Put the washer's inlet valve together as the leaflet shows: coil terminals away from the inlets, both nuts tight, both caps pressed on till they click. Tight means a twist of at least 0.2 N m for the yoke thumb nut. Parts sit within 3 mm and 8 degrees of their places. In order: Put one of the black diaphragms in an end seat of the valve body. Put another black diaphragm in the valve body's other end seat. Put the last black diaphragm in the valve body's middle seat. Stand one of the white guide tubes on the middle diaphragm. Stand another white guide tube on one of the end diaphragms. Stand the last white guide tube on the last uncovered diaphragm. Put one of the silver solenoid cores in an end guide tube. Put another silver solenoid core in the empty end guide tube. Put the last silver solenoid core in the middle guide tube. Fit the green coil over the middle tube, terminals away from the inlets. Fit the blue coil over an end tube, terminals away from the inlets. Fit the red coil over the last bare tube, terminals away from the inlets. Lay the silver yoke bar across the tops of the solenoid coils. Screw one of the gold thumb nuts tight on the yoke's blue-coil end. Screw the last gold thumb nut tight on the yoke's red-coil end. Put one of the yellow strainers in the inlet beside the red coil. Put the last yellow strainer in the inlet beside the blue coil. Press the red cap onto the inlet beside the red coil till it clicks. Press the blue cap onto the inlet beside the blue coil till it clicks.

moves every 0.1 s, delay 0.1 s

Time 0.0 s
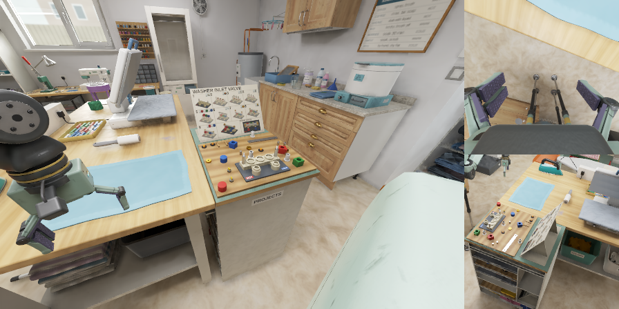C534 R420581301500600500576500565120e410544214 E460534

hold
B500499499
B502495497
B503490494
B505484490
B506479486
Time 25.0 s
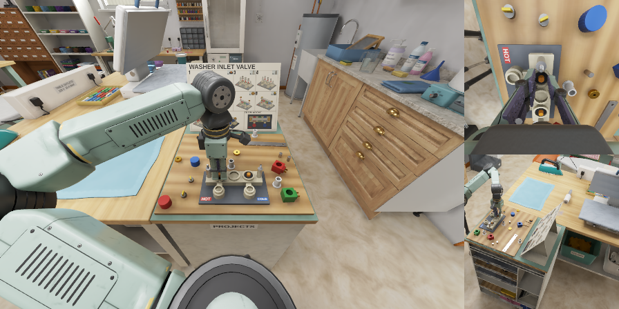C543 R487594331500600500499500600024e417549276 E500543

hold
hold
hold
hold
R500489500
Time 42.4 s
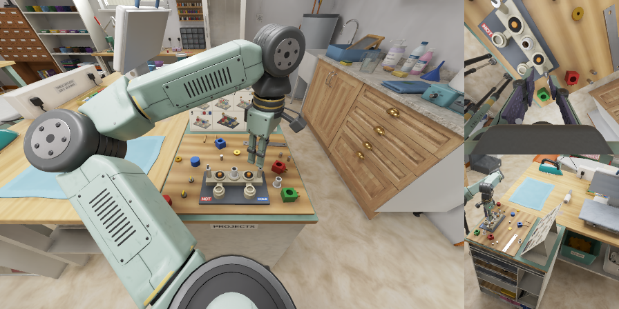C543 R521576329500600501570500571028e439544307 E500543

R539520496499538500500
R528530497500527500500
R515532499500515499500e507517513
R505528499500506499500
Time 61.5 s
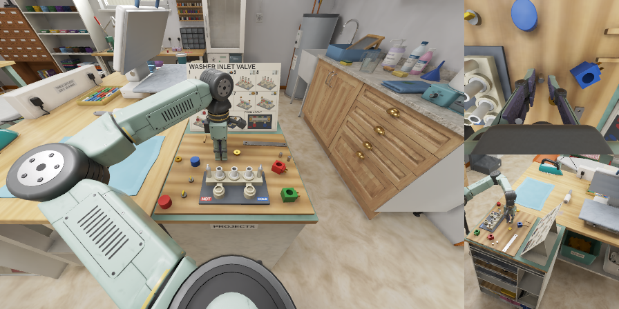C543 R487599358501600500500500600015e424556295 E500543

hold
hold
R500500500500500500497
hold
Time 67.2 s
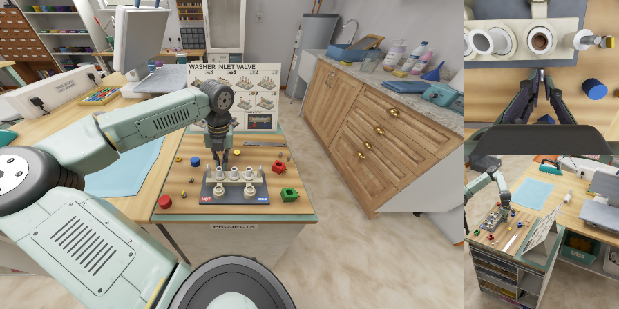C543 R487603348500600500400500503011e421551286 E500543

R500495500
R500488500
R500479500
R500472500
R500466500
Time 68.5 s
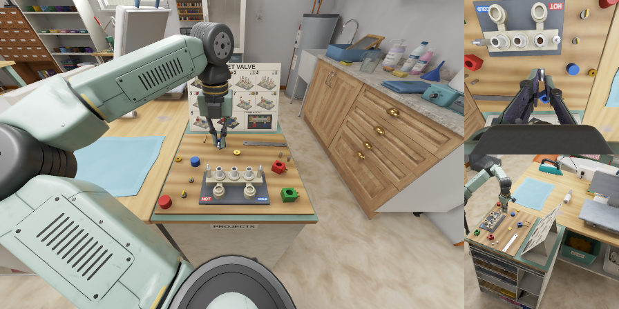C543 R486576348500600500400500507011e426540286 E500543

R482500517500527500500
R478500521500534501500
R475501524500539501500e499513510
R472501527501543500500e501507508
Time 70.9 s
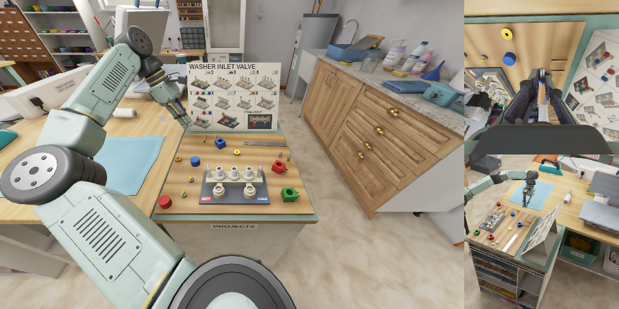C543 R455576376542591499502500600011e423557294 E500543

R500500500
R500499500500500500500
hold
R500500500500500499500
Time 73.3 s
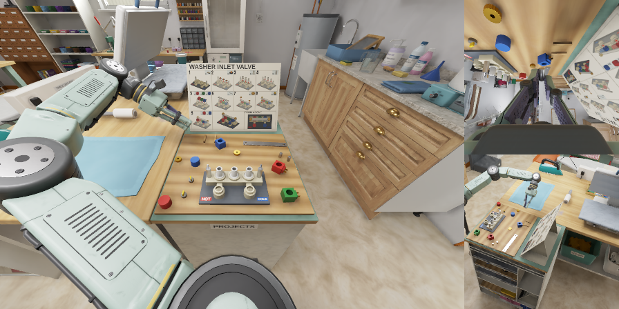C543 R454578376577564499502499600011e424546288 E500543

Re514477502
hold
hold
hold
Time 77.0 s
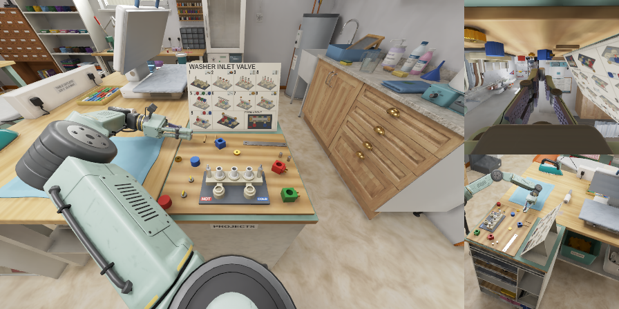C543 R453590376597525498502500600011e429548299 E500543

R500500500
hold
R500501500
R500505500
R500511500e495509499
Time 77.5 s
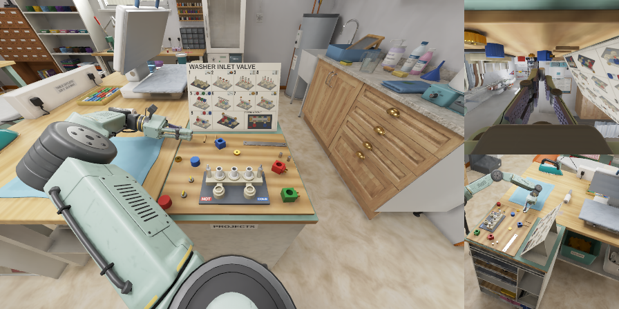C543 R453590376597525498502500600011e429549299 E500543

R500518500e492514497
R500522500e491517497
R500520500e492516498
R500515500e494512498
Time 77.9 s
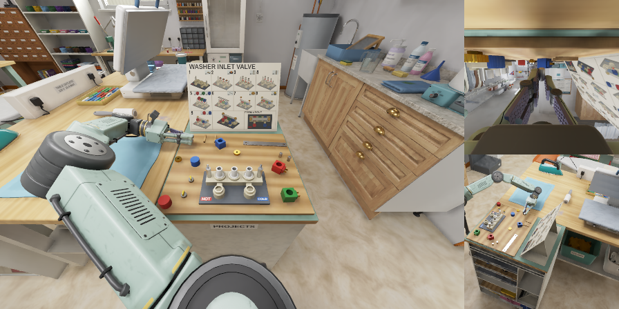C543 R453598376597525498502500600011e426555298 E500543

R500508500
hold
hold
hold
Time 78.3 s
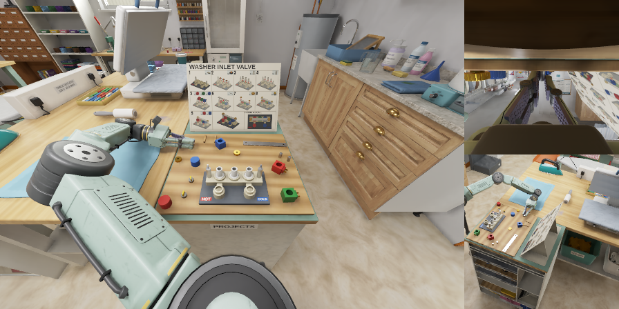C543 R453601376597525498502500600011e425557297 E500543

hold
R500501500e498504498
Re497505498
R500501500500500500520
hold
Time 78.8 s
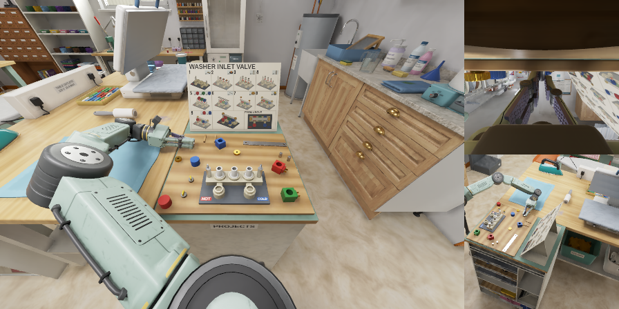C543 R453601376597525498502500600011e424558297 E500543

R500501500
hold
hold
hold
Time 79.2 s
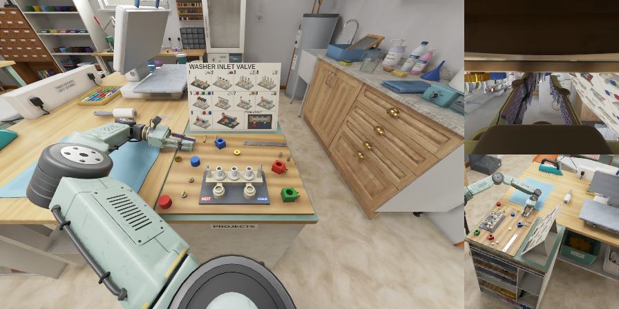C543 R453601376597525498502500600031e424558297 E500543

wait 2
R500494500500500502500e499497497
R500488500500500505500e498493493
R499486500501500509500e498489492
R499489500501500512500e500485491
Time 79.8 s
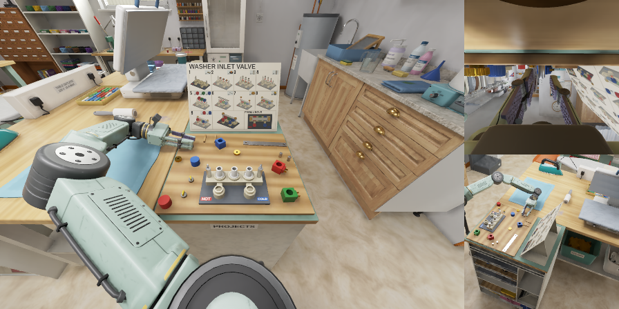C543 R453598376595530498502500600031e424555295 E500543

R500490500500500516500e502480490
R500491500500499519500e502479489
R500492500500499522500e504476488
R500494500500499523500e506476489
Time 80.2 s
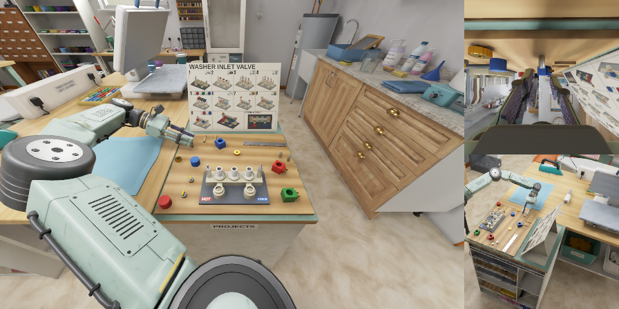C543 R453594376585552499501500600031e425547290 E500543

R501494500501500525500e508475490
R501495500501500526500e510475491
R502496500500499527500e511476493
R502498500500499527500e509481495
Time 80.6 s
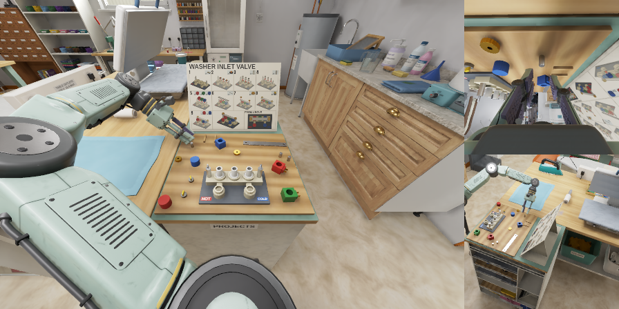C543 R454592376561579500501500600031e429536287 E500543

R502500500500500526500e506488497
R501501500500500524500e504494500
R502501501500499522500e504497502
R502502501500499520500e504498504
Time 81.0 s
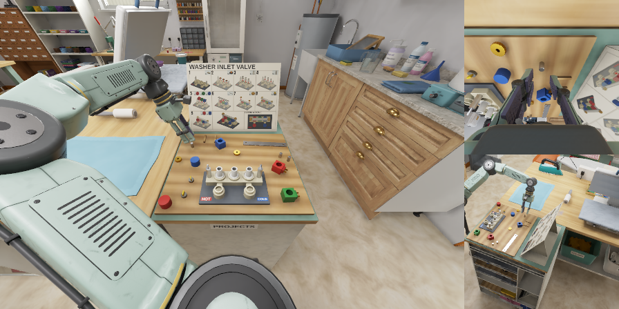C543 R454592376529596500500500600031e431533286 E500543

R502503500500500518500e504498505
R501504500500500515500e504499505
R501505500500500510500e502501505
R501505500500500506500e500503504
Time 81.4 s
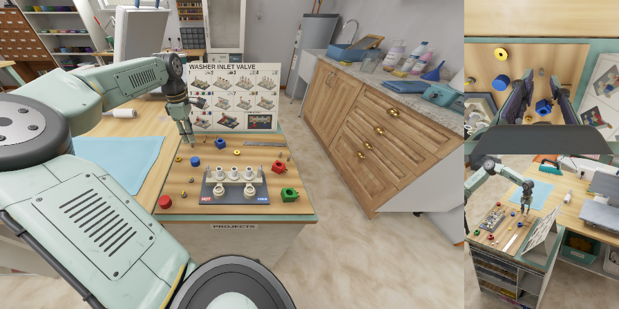C543 R455593376504600500499500600031e432533288 E500543

R500504500500500503500e499503502
hold
hold
hold
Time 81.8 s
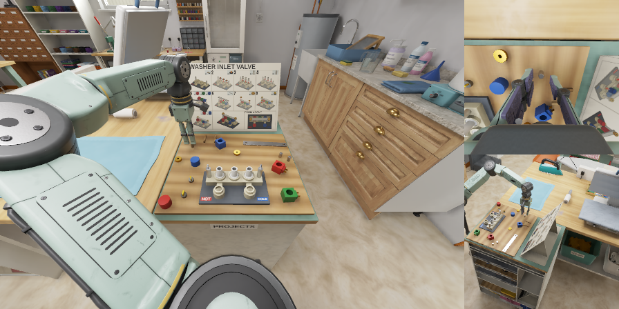C543 R455595376501600500500500600031e432533289 E500543

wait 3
R499503500
R499506500e495508501
R500508500e493512502
R500509500500500501500e493512502
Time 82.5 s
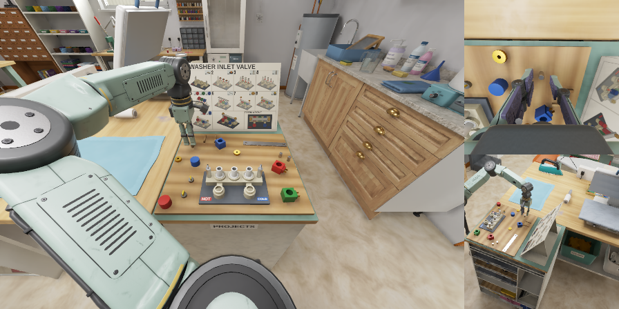C543 R455597376501600500499500600031e430536289 E500543

R500508500e494511502
R500506500e495510502
R500503500
hold
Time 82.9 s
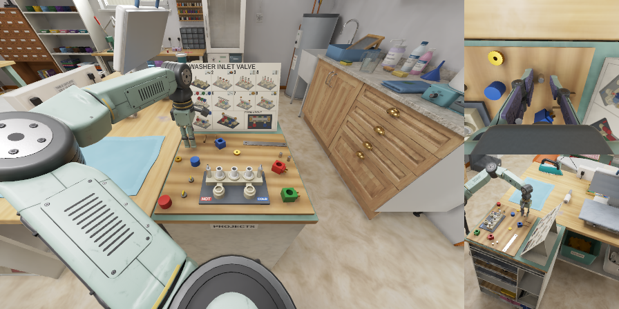C543 R455599376500600500499500600031e428540290 E500543

hold
R500500500500500500477
hold
hold
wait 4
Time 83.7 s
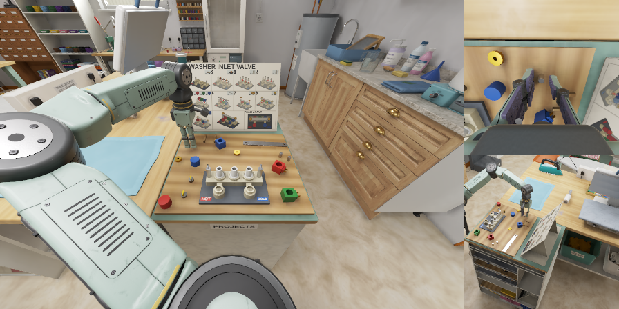C543 R455599376500600500499500600018e428540290 E500543

hold
hold
hold
hold
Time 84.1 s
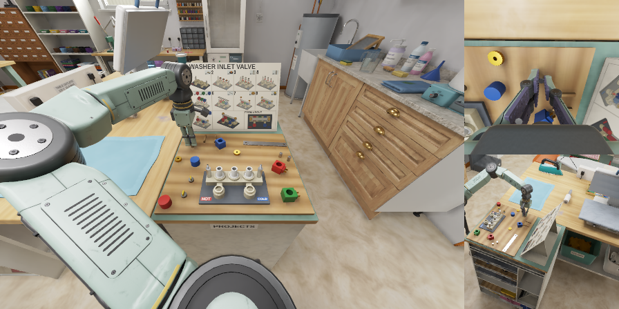C543 R455599376500600500499500600010e428540290 E500543

hold
R502490497e498502499
R506479492e495505497
R513473482e491510494
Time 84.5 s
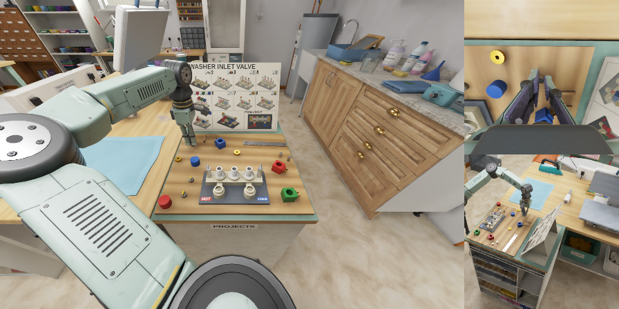C543 R456595375500600500499500600010e427541289 E500543

R519473473e488513492
R523475467e490505487
R524479465e495493483
R526484462
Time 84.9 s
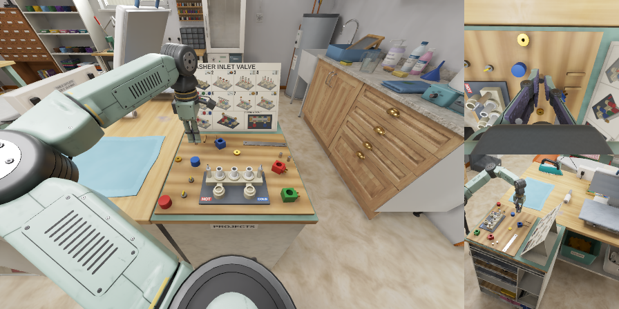C543 R465585362499600501499499600010e424542284 E500543

R528487461
R529489460e494503489
R528491460e493506492
R526495462
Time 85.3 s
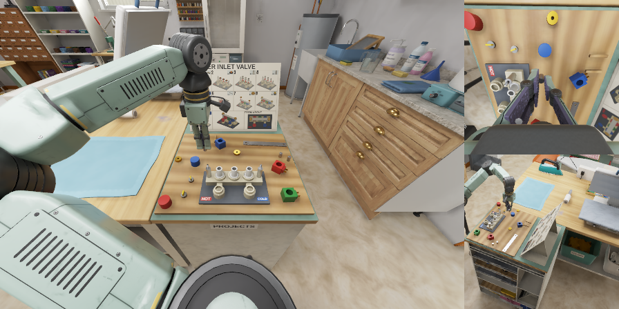C543 R477580346499600501500499600010e421541277 E500543

R525497465
R522501471
R516504479
R510506486
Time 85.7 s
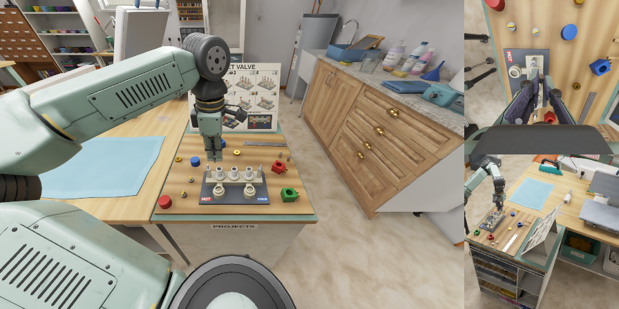C543 R486580333499600501499499600010e421540274 E500543

R505505493499500499500
R502503497
hold
hold
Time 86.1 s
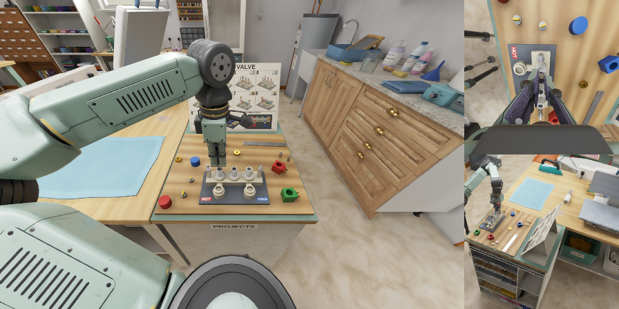C543 R487581331500600500499500600010e421540273 E500543

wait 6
R500501500
R500502500
R500502500
R500502500
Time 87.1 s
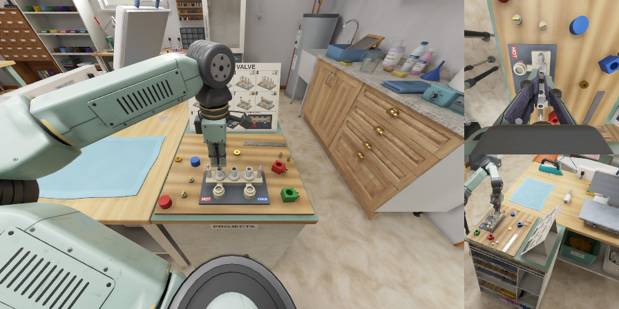C543 R487582331500600500499500600010e420540273 E500543

R500503500
R500504500
R500504500
R500503500
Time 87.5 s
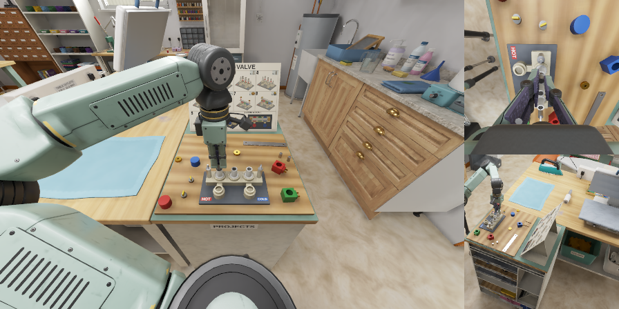C543 R487583331500600500499500600010e420541273 E500543

hold
hold
hold
R500503500
R500506500
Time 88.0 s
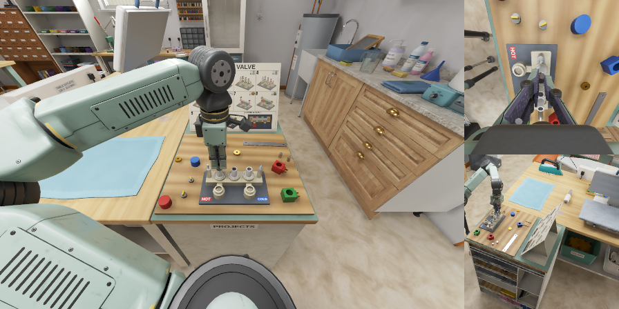C543 R487584331500600500499500600010e420541274 E500543

R500506500
R500505500
R500504500
R500502500500500500511
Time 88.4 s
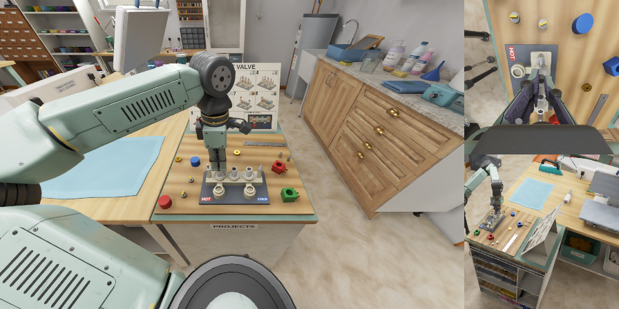C543 R487586331500600500499500600010e420542274 E500543

R500501500
hold
hold
hold
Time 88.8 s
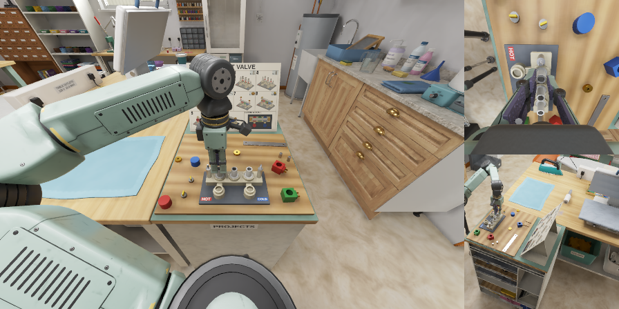C543 R487587331500600500499500600021e420542274 E500543

hold
R507492503
R516485506500500500510e509494516
R529484511e516493529
R539489515e521499543
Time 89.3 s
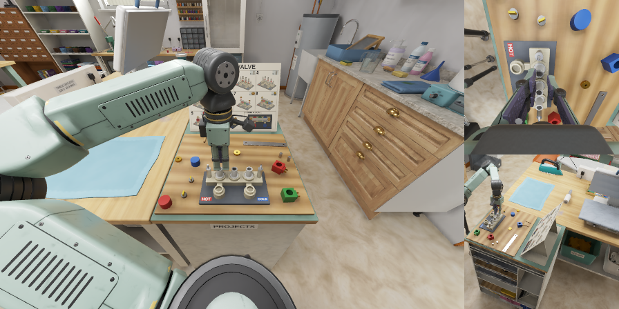C543 R491583333500600500499500600024e423540280 E500543

R546494518e527497547
R547498519e529501547
R547500518e531504546
R547503518e533502540
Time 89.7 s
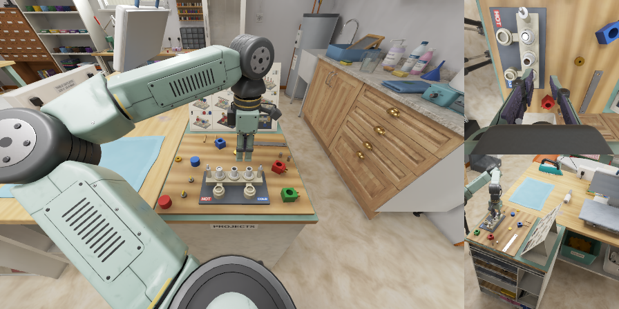C543 R510580341500600499499501600031e436540301 E500543

R546505518e535499534
R546506518e536509537
R547509519e537512536
R545513518e537508529
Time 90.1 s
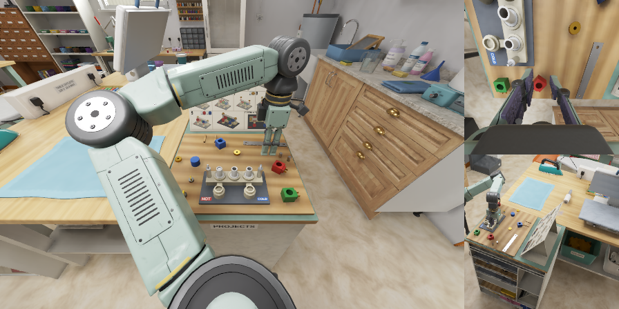C543 R530582348499600499499501600031e452542316 E500543

R541515516
R537518514
R528520512
R518519508501500499500
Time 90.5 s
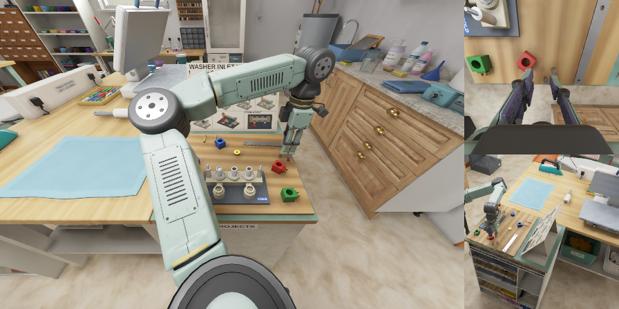C543 R547589355499600499499501600031e465545325 E500543

R508515504
R503510502
R501505500
R500502500
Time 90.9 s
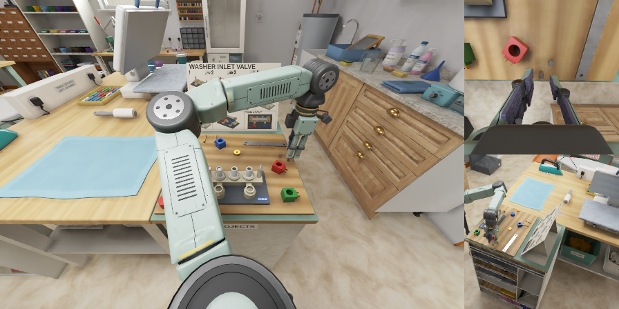C543 R550594356500600500499500600031e466547326 E500543

hold
hold
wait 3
R500502500
R500505500
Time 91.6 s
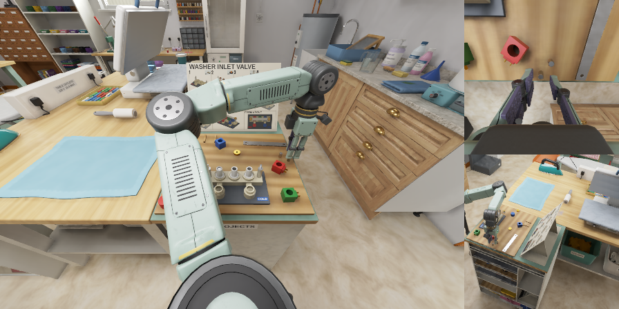C543 R550595356500600500499500600031e466547326 E500543

R500508500
R500509500
R500508500
R500505500
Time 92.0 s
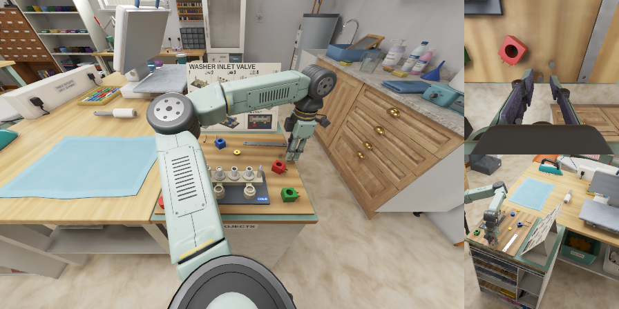C543 R550598356500600500499500600031e466548326 E500543

hold
R500501499
R500500499500500500478
R500500500
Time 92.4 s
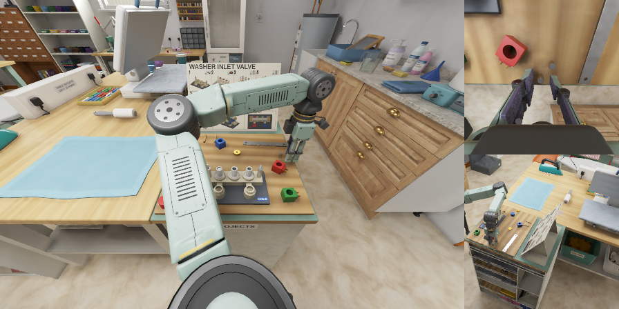C543 R550599356500600500499500600031e466549327 E500543

hold
hold
hold
R500500500500500500497
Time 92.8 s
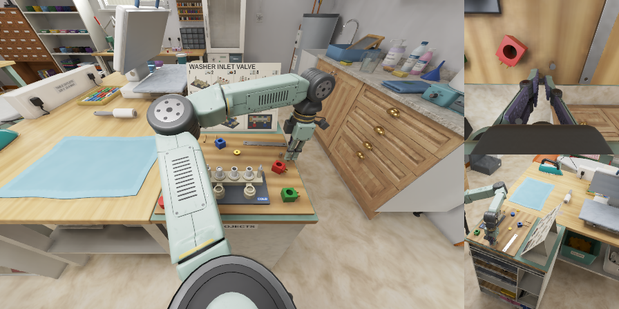C543 R550599356500600500499500600010e466549327 E500543

hold
hold
hold
hold
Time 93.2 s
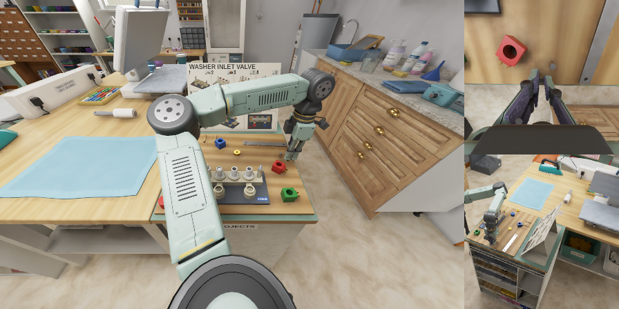C543 R550599356500600500499500600009e466549327 E500543

R497489498
R492478495
R481471488
R471470482
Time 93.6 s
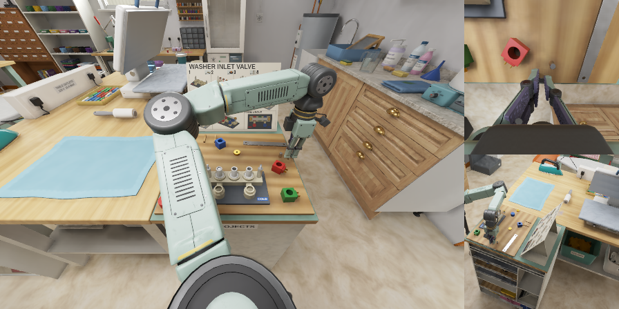C543 R548593355500600500499500600009e462545324 E500543

R464473478
R460477475
R457483474
R456487473
